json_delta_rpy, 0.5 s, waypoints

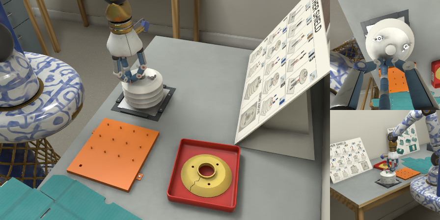R 381 117 104, 0 0 -100, 71 -70 0, 2, tips 0 -10 146, 8 5 145, -7 2 144. Base. Camera 729 -473 614, -28 67 -69, 94 34 -6

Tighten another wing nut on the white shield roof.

{"arm": {"position": {"x": 0.9, "y": 0.9, "z": -1.3}, "rotation": {"roll": 0.0, "pitch": -0.3, "yaw": -67.2}, "grip": 0.00, "thumb": {"thumb_x": 0.0, "thumb_y": 7.2, "thumb_z": -3.8}, "index": {"index_x": -8.5, "index_y": -4.8, "index_z": -4.6}, "middle": {"middle_x": 6.0, "middle_y": -1.7, "middle_z": -3.1}}, "base": {"forward": 0.1, "left": -0.1, "turn_left": 0.0}}
